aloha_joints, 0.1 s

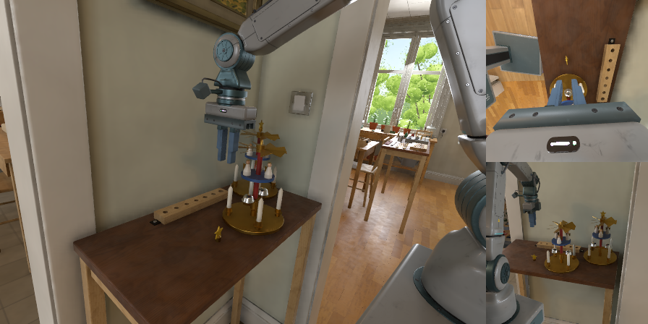R joints -18 20 -1 101 0 59 94, 523 146 222, 0 0 -100, 97 23 0, 18. Torso joints 536. Base. Camera 103 499 369, 69 -67 -27, -67 -73 9
[-0.314, 0.346, -0.012, 1.758, 0.003, 1.035, 1.643, 0.16, 0.536, 0.000, 0.000, 0.000]

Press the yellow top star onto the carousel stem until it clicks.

[-0.331, 0.433, -0.008, 1.836, 0.002, 0.871, 1.646, 0.16, 0.536, 0.000, 0.000, 0.000]
